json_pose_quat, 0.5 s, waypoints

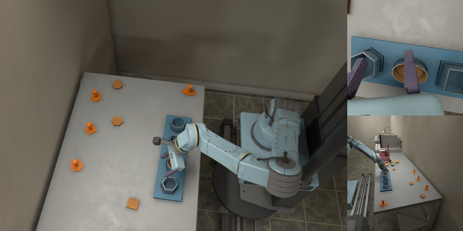R 508 199 87, 54 13 -83, 27 -96 3, 63. Base. Camera 498 733 1276, -1 -52 -85, -99 -8 6
{"arm": {"position": [0.508, 0.199, 0.087], "rotation": [0.028, -0.948, -0.135, -0.286], "gripper": 0.063}, "base": [0.000, 0.000, 0.000]}

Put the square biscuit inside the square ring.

{"arm": {"position": [0.578, 0.279, 0.086], "rotation": [0.114, -0.867, -0.404, -0.270]}}
